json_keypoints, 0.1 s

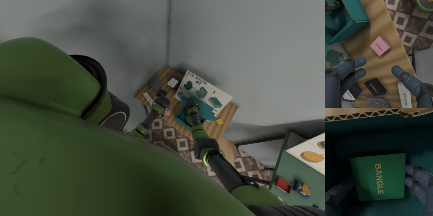R 486 -36 21, 0 0 -100, 11 99 0, 79, tips 0 -47 145, 12 49 147, -12 49 147. L 400 223 129, 40 -10 -91, -69 62 -37, 45, tips 0 31 145, 12 -30 147, -12 -30 147. Base. Camera 84 33 974, 35 22 -91, 53 -85 0
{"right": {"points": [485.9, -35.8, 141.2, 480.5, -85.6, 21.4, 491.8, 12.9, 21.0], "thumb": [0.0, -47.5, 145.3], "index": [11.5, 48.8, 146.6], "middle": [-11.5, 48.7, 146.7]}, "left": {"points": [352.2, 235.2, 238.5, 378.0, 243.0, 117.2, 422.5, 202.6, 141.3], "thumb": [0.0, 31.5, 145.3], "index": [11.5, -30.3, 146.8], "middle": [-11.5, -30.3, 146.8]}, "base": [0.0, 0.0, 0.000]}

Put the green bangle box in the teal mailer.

{"right": {"points": [486.0, -35.7, 141.4, 480.6, -84.8, 21.6, 491.8, 12.2, 21.2], "thumb": [0.0, -48.5, 145.3], "index": [11.5, 49.8, 146.6], "middle": [-11.5, 49.7, 146.7]}, "left": {"points": [364.0, 241.0, 234.3, 385.9, 256.7, 108.8, 428.9, 182.7, 140.2], "thumb": [0.0, 45.5, 145.3], "index": [11.5, -44.3, 146.8], "middle": [-11.5, -44.3, 146.8]}, "base": [-0.1, 0.0, 0.000]}
